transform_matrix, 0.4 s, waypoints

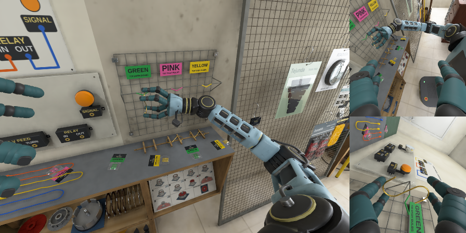R 558 -206 297, 54 84 7, -36 15 92, 79, tips 19 -50 131, 19 45 132, -19 49 131, -19 -47 131. L 333 33 429, 8 -77 -63, -100 -2 -9, 112, tips 19 66 131, 19 -66 131, -19 -66 131, -19 66 131. Base. Head -33 32. Camera 128 -50 524, 71 -46 -54, -55 -84 0
right matrix: -0.764 -0.360 0.536 0.558 0.519 0.150 0.841 -0.206 -0.384 0.921 0.072 0.297; gripper: 0.079; thumb: 0.019 -0.050 0.131; index: 0.019 0.045 0.132; middle: -0.019 0.049 0.131; ring: -0.019 -0.047 0.131
left matrix: -0.056 -0.996 0.076 0.333 -0.634 -0.023 -0.773 0.033 0.771 -0.092 -0.630 0.429; gripper: 0.112; thumb: 0.019 0.066 0.131; index: 0.019 -0.066 0.131; middle: -0.019 -0.066 0.131; ring: -0.019 0.066 0.131
base: 0.000 0.000 0.000
head: -0.580 0.564

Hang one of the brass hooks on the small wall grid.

right matrix: -0.761 -0.346 0.549 0.596 0.530 0.158 0.833 -0.215 -0.375 0.925 0.063 0.292; gripper: 0.077; thumb: 0.019 -0.047 0.131; middle: -0.019 0.044 0.131; ring: -0.019 -0.045 0.132
left matrix: -0.056 -0.996 0.076 0.334 -0.633 -0.023 -0.774 0.033 0.772 -0.092 -0.629 0.428
